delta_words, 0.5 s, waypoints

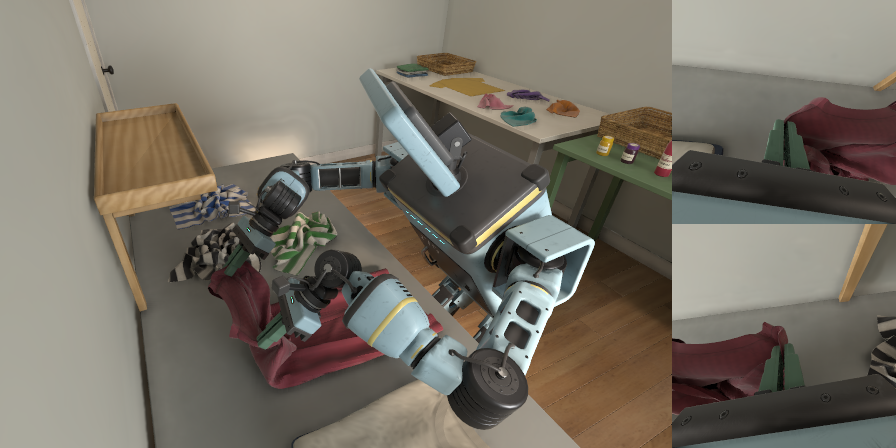R -254 624 733, -61 68 -40, -55 0 83, 4. L -138 626 523, -69 69 -20, -29 0 96, 4. Base. Camera 1611, 0 56 83, 100 0 0

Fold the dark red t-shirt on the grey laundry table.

R right 55 up 43 away 28 tipnear 1 tipleft 2 close 4 L right 56 up 38 away 23 tipnear 1 tipleft 3 open 2 B500500500
